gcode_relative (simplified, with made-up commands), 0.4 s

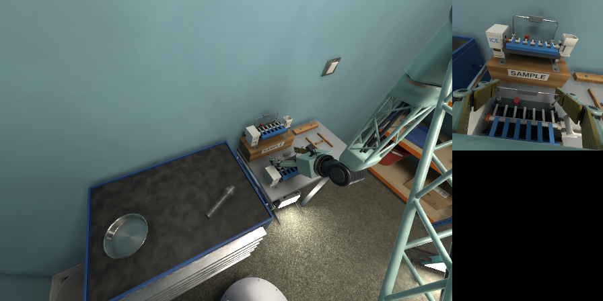R 652 376 101, 33 70 -64, 90 -43 0, 150. Camera 38 259 819, 48 40 -78, 64 -77 0

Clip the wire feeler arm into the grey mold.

G91 G1 X-0.1 Y0.2 Z0.5 A0.0 B0.1 C0.1 S160.6
